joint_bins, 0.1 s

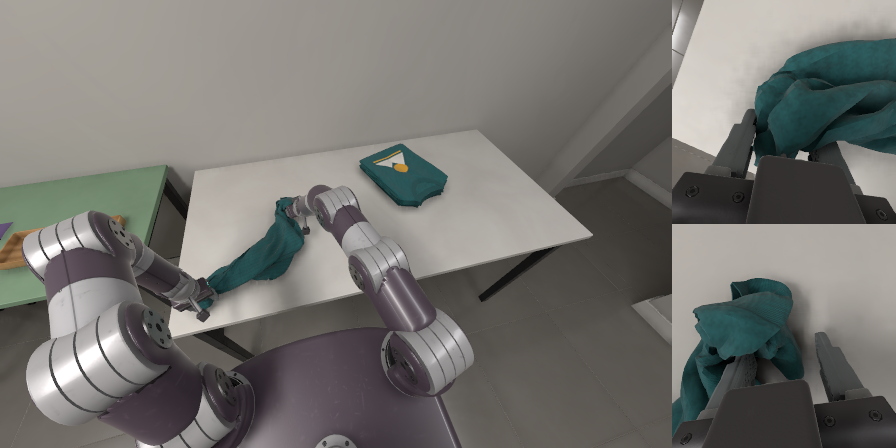R joints -16 78 -2 63 20 -2 -19, 705 -8 827, 64 17 -75, 25 -97 0, 63. L joints 24 24 49 96 19 2 -23, 384 329 824, 15 5 -99, 35 -94 0, 54. Torso joints 721. Base. Camera 17 -16 1589, 60 -14 -79, -23 -97 0

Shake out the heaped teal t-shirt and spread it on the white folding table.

128 129 126 128 130 128 126 201 128 128 128 127 128 128 128 203 128 128 128 128
